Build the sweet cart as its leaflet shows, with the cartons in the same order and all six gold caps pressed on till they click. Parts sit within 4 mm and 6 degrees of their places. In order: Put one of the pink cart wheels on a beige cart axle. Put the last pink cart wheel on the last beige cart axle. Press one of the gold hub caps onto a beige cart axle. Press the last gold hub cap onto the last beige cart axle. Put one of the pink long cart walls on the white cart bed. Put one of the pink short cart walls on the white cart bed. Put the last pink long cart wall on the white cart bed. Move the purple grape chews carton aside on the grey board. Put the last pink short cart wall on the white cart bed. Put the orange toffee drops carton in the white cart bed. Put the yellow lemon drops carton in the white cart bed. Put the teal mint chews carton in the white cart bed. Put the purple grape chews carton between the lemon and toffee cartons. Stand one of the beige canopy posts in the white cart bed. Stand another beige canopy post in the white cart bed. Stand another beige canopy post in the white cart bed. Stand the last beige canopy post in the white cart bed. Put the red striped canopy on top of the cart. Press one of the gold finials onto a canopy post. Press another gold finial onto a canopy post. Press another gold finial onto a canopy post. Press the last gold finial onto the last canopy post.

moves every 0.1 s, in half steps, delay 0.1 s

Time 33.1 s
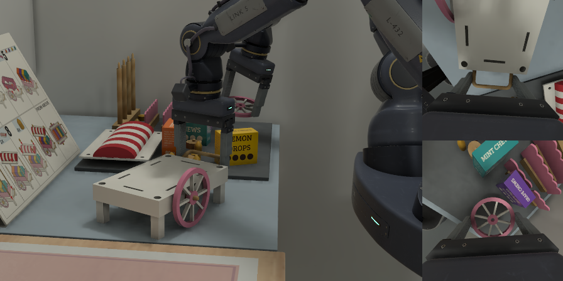C516 R521595640478597511433476571098e589487614 L502602547500600500416500555087e555504507

R502472443523478505500 L534498473500540500500
R504474445523478505500 L532498473500540500500
R504476445521478505500 L528498472500538500500
R502478443521478505500 L526498468500538500500
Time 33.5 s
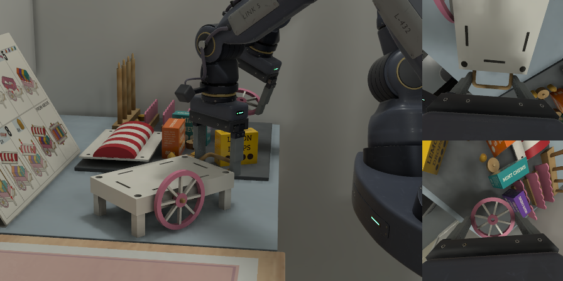C516 R521590630473594522425465556098e598485613 L508602542500600500433500574087e557500499

R501478441523478505500 L525498464500540500500
R503478441523478505500 L523498464500540500500
R503478441523478505500 L519498463500540500500
R501480441523478505500 L517498463500540500500
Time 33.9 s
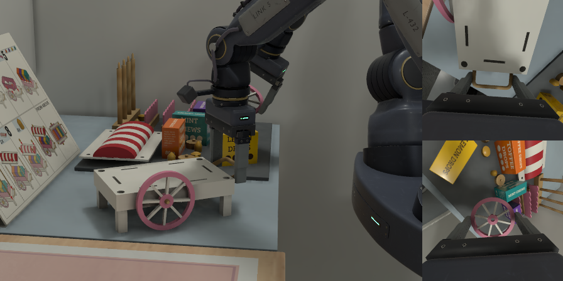C516 R521585616464587533418453533098e602486614 L513602534500600500461500592087e559497492

R501482441523478505500 L512498462500538500500
R501482441523478505500 L510498460500538500500
R501480439523478505500 L508498460500538500500
R501482437521478505500 L504498459500538500500
